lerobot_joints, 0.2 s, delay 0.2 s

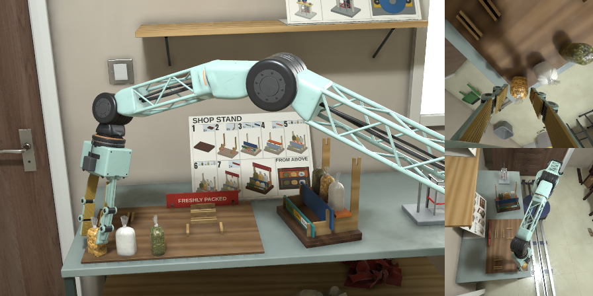R joints 50 61 47 18 68 103, 795 -774 78, 28 11 -95, -35 94 0, 66. Torso joints 16. Base. Camera 1064 609 743, -41 -86 -31, -90 44 -3
{"j1.pos": 50.4, "j2.pos": 61.0, "j3.pos": 46.6, "j4.pos": 17.7, "j5.pos": 67.7, "j6.pos": 102.8, "grip.pos": 37, "t1.pos": 16.3, "forward.pos": 0.0, "left.pos": 0.0, "turn_left.pos": 0.0}

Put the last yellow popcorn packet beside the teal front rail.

{"j1.pos": 50.4, "j2.pos": 61.0, "j3.pos": 46.6, "j4.pos": 17.7, "j5.pos": 67.8, "j6.pos": 102.8, "grip.pos": 25, "t1.pos": 16.3, "forward.pos": 0.0, "left.pos": 0.0, "turn_left.pos": 0.0}
